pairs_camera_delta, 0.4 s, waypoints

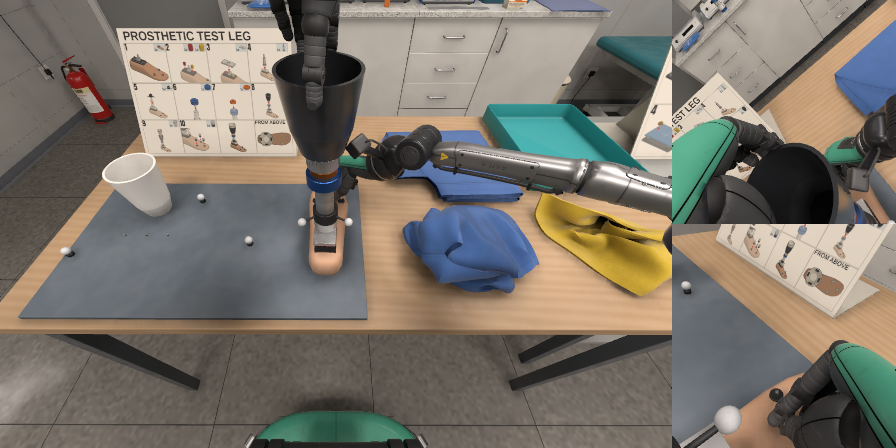R -17 -47 567, -42 73 54, -49 -69 54, 0, tips 9 51 121, 18 48 125, 6 44 74, -10 41 66, -22 39 59. L -16 -162 285, 0 64 77, -7 77 -64, 96, tips 15 7 124, 21 -103 125, 4 -105 125, -12 -104 121, -28 -103 103. Base. Head 0 42. Camera 1267, 0 -64 -77

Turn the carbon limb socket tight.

R: position x=+2 y=+11 z=+9 rotation rx=-0.7 ry=+0.7 rz=-0.6 thumb thumb_x=+5 thumb_y=-8 thumb_z=+4 index index_x=-1 index_y=+2 index_z=+1 middle middle_x=+0 middle_y=+0 middle_z=+0 ring ring_x=+0 ring_y=+0 ring_z=-1 little little_x=+0 little_y=+0 little_z=-1 | L: position x=-1 y=-1 z=+2 rotation rx=+0.1 ry=+2.5 rz=+3.9 grip=-5 thumb thumb_x=+0 thumb_y=-2 thumb_z=+0 index index_x=+0 index_y=+4 index_z=+1 middle middle_x=+0 middle_y=+5 middle_z=+0 ring ring_x=+0 ring_y=+4 ring_z=+1 little little_x=+0 little_y=+6 little_z=+3 | base forward=+0 left=+0 turn_left=+0.0
